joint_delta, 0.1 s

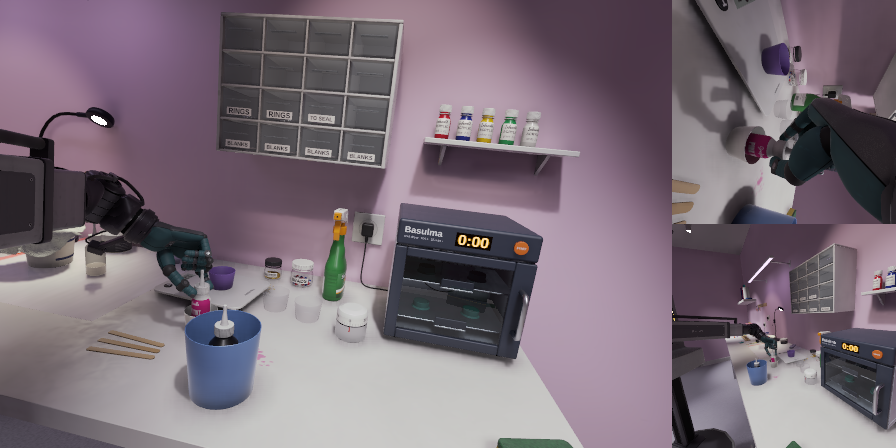R joints -63 82 65 -54 -74 31, 452 427 85, 32 -59 -74, 88 48 0, 8, tips 14 26 122, 15 67 123, 7 33 72, -8 29 65, -18 31 58. Torso joints 569. Camera 288 -213 360, 57 80 -21, 82 -56 10

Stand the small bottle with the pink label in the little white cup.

R499500500499497502501t501499500i500501500m500500500r499500500l501500501
